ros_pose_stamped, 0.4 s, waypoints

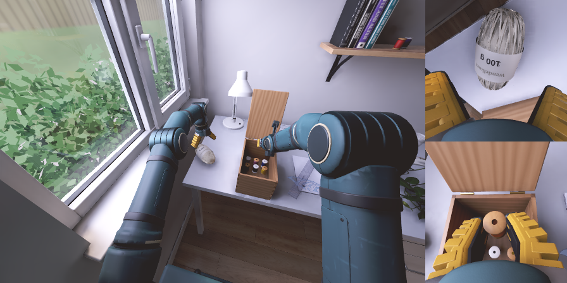R 717 -76 186, 74 11 -67, 15 -99 0, 24. L 717 236 120, -11 -14 -98, 79 -61 0, 86. Camera 92 23 683, 74 20 -64, 26 -97 0
right_pose: {position: {x: 0.7171, y: -0.0763, z: 0.1858}, orientation: {x: -0.910, y: -0.068, z: -0.408, w: 0.029}}
right_gripper: {position: 0.0239}
left_pose: {position: {x: 0.7172, y: 0.2361, z: 0.1204}, orientation: {x: 0.894, y: 0.440, z: -0.080, w: 0.040}}
left_gripper: {position: 0.0862}

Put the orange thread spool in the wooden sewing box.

right_pose: {position: {x: 0.7122, y: -0.0592, z: 0.1699}, orientation: {x: -0.905, y: -0.061, z: -0.420, w: 0.028}}
right_gripper: {position: 0.0131}
left_pose: {position: {x: 0.7173, y: 0.2356, z: 0.1205}, orientation: {x: 0.894, y: 0.440, z: -0.079, w: 0.039}}
